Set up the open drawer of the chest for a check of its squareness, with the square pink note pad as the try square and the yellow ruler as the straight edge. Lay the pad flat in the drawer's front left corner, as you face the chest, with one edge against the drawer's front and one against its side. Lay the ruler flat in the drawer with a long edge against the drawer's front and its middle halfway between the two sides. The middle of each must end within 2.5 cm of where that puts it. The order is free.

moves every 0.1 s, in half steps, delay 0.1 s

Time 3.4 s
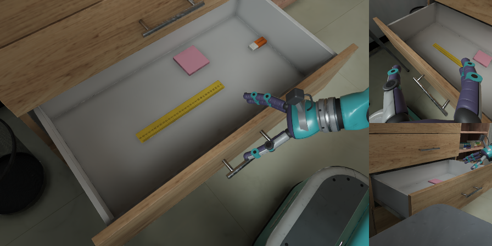C563 R533629311418556512511495599106t500437622i510562623m490562623e586532295

hold
R496500507497498503500
R490498521493494507500
R481498538489488508500
R474496554487480510500
R471496562489472506500
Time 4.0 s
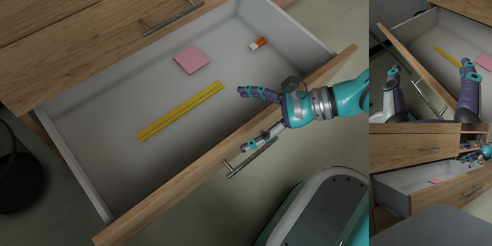C563 R530628316415553504505501600106t500437622i510562623m490562623e586534299

R474498565493466501500
R479498564499466496500
R480500559504468490500
R483500554510470484500
R486500548513474482500
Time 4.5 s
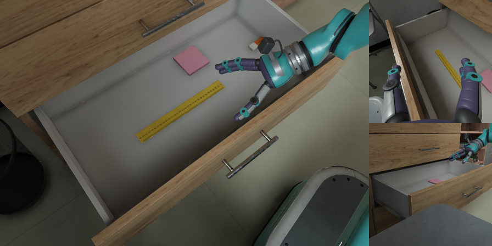C563 R524628332419555478477504597106t500437622i510562623m490562623e586543308

R490500541513480482500
R493500532510486484500
R494500520507492490500
hold
R499500501
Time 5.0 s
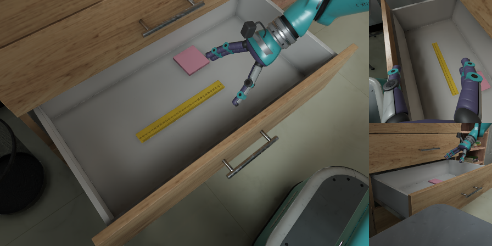C563 R522628340431567473464500593106t500437622i510562623m490562623e584547311

hold
hold
R500506500
R500520500e500518500
R500536500e500536500
R500546500e500546500
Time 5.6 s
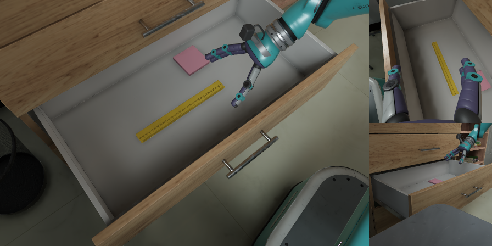C563 R522631340431567473464500593106t500437622i510562623m490562623e583549311

R500546500e500546500
R500542500e501542499
R500528500e501530496
hold
R500500500
